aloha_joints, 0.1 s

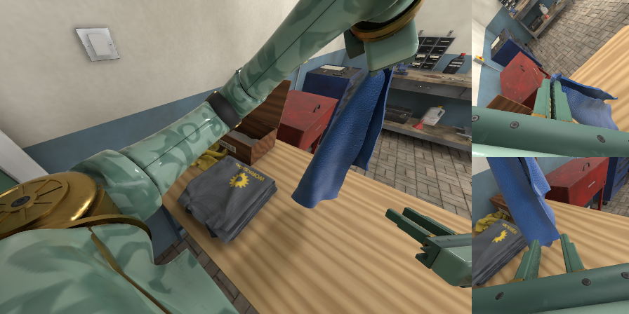R joints 46 50 -47 129 57 -48 36, 496 -88 1080, 63 69 -34, 73 -68 -2, 31. L joints 95 17 -44 106 86 -134 44, 564 81 1346, 88 -13 -46, -45 -53 -71, 4. Torso joints 345. Base. Head 42 40. Camera 127 57 1391, 57 51 -64, 67 -74 0
[1.652, 0.291, -0.762, 1.850, 1.501, -2.334, 0.765, 0.04, 0.811, 0.874, -0.818, 2.251, 0.989, -0.843, 0.636, 0.28, 0.345, 0.000, 0.000, 0.000, 0.734, 0.698]

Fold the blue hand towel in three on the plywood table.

[1.594, 0.287, -0.782, 1.881, 1.510, -2.342, 0.808, 0.02, 0.767, 0.805, -0.795, 2.251, 0.870, -0.854, 0.688, 0.28, 0.344, 0.000, 0.000, 0.000, 0.734, 0.698]
